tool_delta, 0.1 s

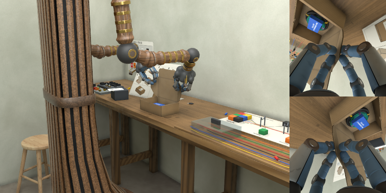R 217 423 1991, -18 79 59, -62 -55 56, 17, tips 0 -19 178, 17 0 176, 2 18 177, -16 0 176. L 58 422 2206, 51 79 -33, -38 56 74, 16, tips 0 18 177, 17 0 177, 3 -17 176, -16 0 177. Base. Camera 594, 0 23 97, 100 1 0

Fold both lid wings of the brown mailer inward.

R504506503503490523499t500501500i501500501m498501501r499500501 L504494504497491477498t500499500i498500499m497500500r502500499 B500500500
